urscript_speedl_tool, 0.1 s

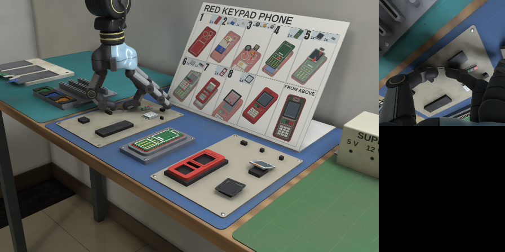R -174 390 967, 5 100 1, 99 -5 12, 14, tips 0 -20 158, 30 125 157, 0 18 160, -30 125 157. Camera 398, 1 41 91, 100 -3 0

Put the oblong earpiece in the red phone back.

speedl(in_tool([0.000, 0.001, 0.000, 0.00, 0.00, 0.00]), a=5)
rq_move(247)
set_thumb([0.000, 0.015, 0.000])
set_index([0.000, 0.000, 0.000])
set_middle([0.000, -0.015, 0.000])
set_ring([0.000, 0.000, 0.000])
